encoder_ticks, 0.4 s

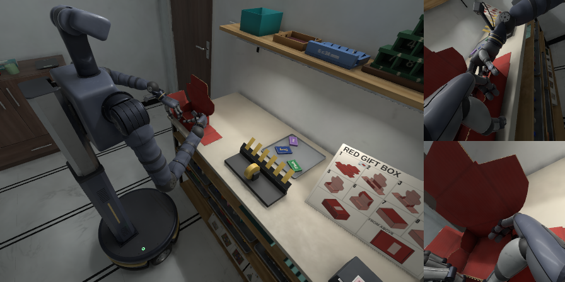R joints 3 16 -19 104 56 -33 40, 519 -21 72, 13 94 -31, 99 -14 -1, 84, tips 11 -30 114, 24 68 125, 5 70 125, -10 40 66, -18 33 79. L joints 51 52 -75 116 71 -35 -13, 439 68 59, 9 -23 -97, -34 91 -24, 41, tips 15 -18 125, 24 -75 125, 6 -74 125, -10 -40 66, -21 -39 59. Torso joints 711. Base. Camera -147 -823 807, 53 52 -67, 71 -70 2
2085,2228,1827,3234,2680,1669,2502,84,11,-30,114,24,68,125,5,70,125,-10,40,66,-18,33,79,2626,2644,1192,3368,2861,1655,1900,41,15,-18,125,24,-75,125,6,-74,125,-10,-40,66,-21,-39,59,711,0,0,2048

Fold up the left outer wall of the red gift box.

2084,2232,1822,3204,2715,1672,2493,84,2,-30,112,24,68,125,1,69,125,-10,40,66,-18,33,79,2627,2642,1192,3364,2865,1653,1899,46,15,-16,125,24,-77,125,6,-80,126,-10,-40,66,-21,-39,59,710,0,0,2048
